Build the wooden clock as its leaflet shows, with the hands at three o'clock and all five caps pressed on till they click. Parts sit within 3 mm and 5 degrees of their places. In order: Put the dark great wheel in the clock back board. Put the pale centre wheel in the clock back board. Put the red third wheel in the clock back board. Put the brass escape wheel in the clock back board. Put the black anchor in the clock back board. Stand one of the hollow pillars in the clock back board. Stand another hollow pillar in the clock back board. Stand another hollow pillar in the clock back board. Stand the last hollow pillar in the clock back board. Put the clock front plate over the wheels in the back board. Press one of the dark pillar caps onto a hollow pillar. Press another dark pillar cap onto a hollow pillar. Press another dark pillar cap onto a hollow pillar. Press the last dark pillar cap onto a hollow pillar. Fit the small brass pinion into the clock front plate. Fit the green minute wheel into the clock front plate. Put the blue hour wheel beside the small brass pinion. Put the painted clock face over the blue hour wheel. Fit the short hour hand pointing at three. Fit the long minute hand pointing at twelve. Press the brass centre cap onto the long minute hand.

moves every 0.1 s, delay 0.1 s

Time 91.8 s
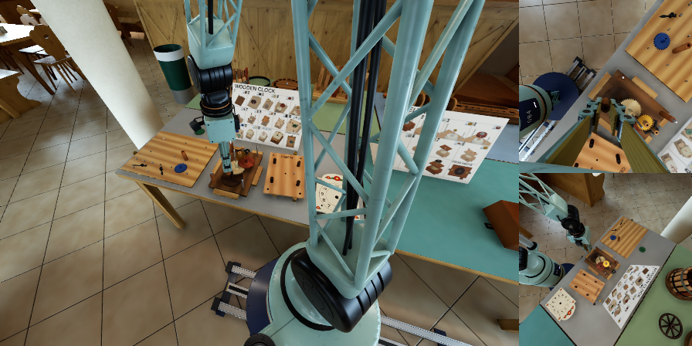C551 R472629367497600500475499597018e511446313 E470550

R528507491
R520505494499501498500
R513503496
R507502498
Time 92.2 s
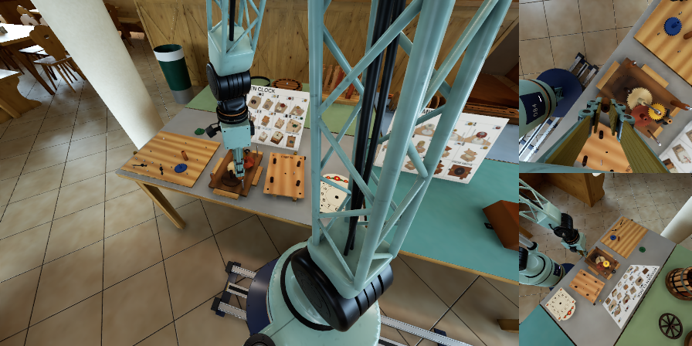C551 R483631364498600500477499597018e515445312 E470550

hold
hold
hold
R500503500
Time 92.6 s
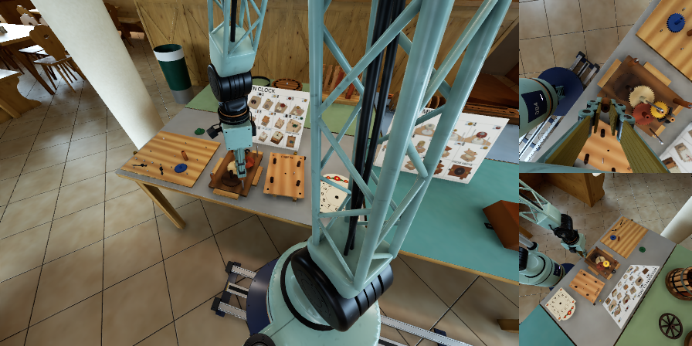C551 R484632363500600500477500597018e516445312 E470550

R500506500
R500508500
R500507500
R500508501501500500500
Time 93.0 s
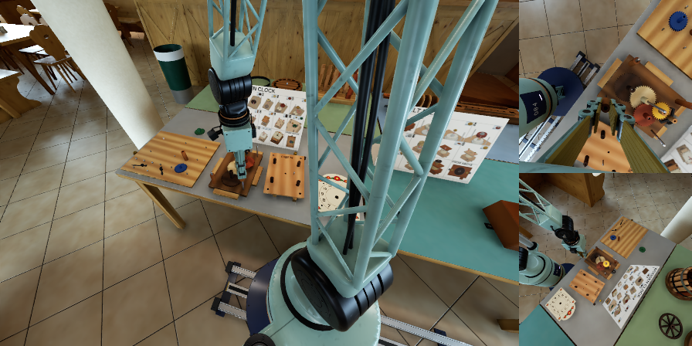C551 R484634363500600500477500597018e514446314 E470550

R500511500
R500517500
R500522500
R500525500
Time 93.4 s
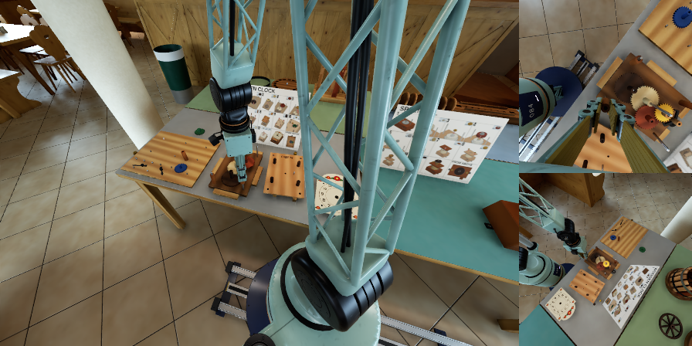C551 R484640364500600500477500597018e511448319 E470550

R500525500
R500522500
R500518500
R500512500
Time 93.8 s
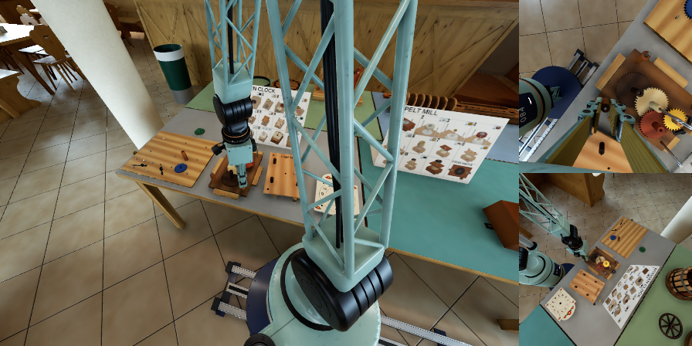C551 R484650363500600500477500597018e505453329 E470550

R500508500
R500504500
R500501500
hold
hold
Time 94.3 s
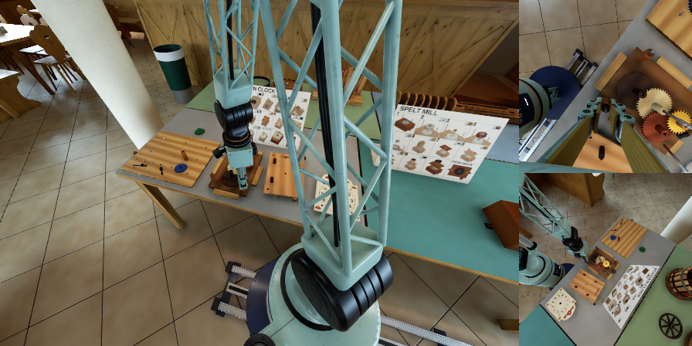C551 R484653363500600500477500597018e503455333 E470550

R500501500500500500518
hold
hold
hold
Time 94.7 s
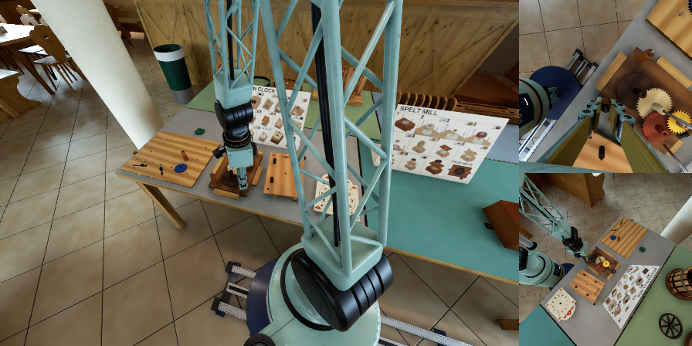C551 R484653363500600500477499597020e503455333 E470550

hold
hold
R500495500
R500487500
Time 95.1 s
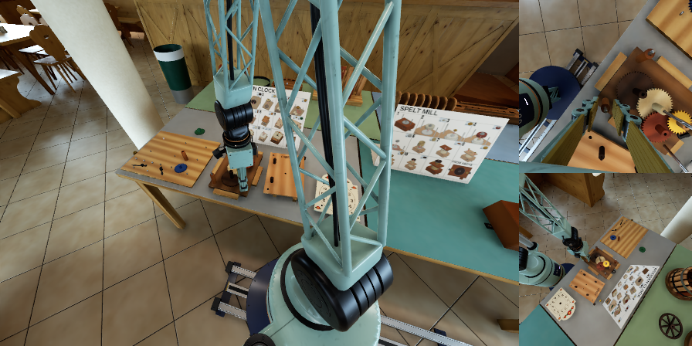C551 R484653363500600500477500597036e503456333 E470550

R500478500
R500474500
R497473501
R492474505
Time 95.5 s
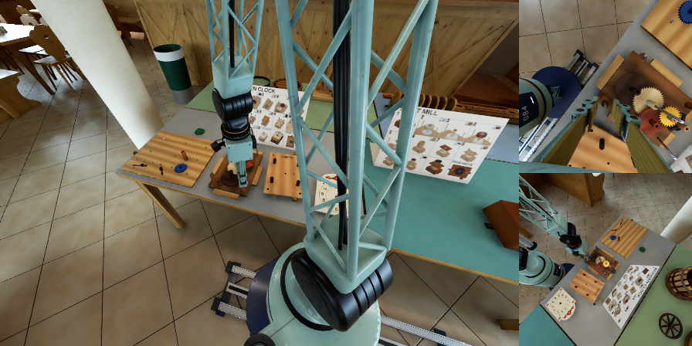C551 R484643363500600501477499597036e508451325 E470550

R482479512
R469484520
R458489526
R453492529
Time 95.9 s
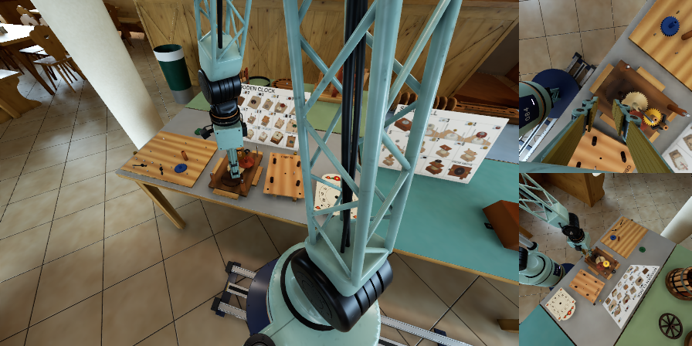C551 R475635369500600501477499597036e509448319 E470550

R451495531
R450498532
R450499532
R451500531
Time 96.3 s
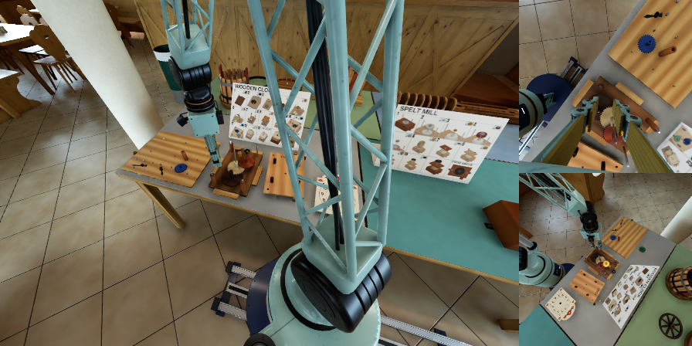C551 R454633382501600500477501597036e499453325 E470550

R450501531
R450503532
R451504532
R451505531
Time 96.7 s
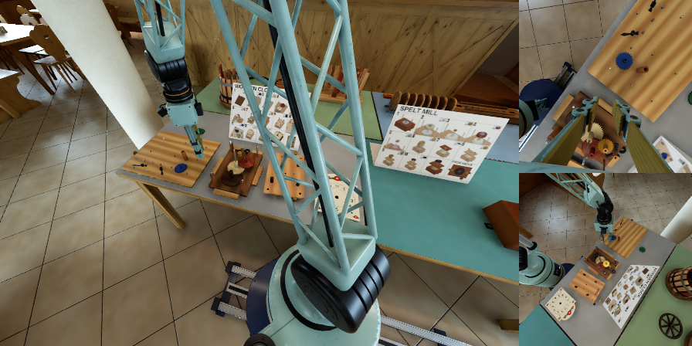C551 R434633395502600499477501597036e487461334 E470550

R452506530
R454508529
R459510526
R466511521
